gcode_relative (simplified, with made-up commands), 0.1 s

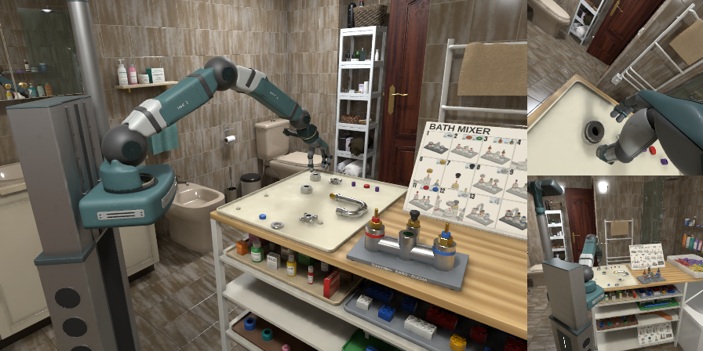R 662 401 942, 0 -1 -100, 84 54 -1, 55, tips 15 12 124, 24 81 125, 6 82 125. Base. Camera 358 -923 1359, 6 95 -31, 100 -8 -4

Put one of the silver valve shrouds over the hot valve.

G91 G1 X-0.1 Y0.4 Z-1.1 A0.0 B0.0 C0.0 S54.7
